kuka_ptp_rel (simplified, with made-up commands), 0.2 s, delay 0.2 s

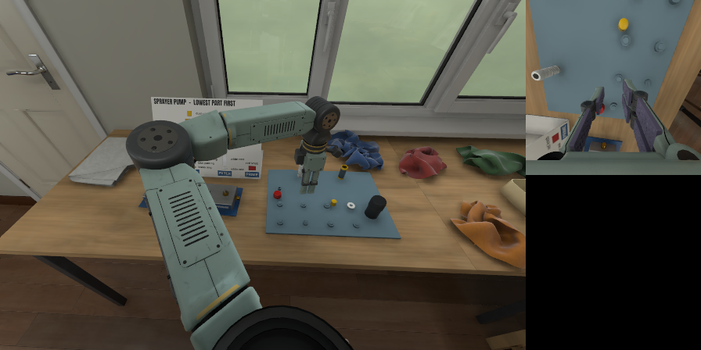R joints -51 105 91 104 76 86 19, 719 -16 833, -1 0 -100, -95 -31 1, 30. Torso joints 586. Base. Camera 236 18 1320, 70 16 -69, 22 -98 0

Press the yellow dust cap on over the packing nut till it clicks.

PTP_REL {A1 5.84, A2 -0.50, A3 1.76, A4 -2.69, A5 0.17, A6 -1.25, A7 -9.36}
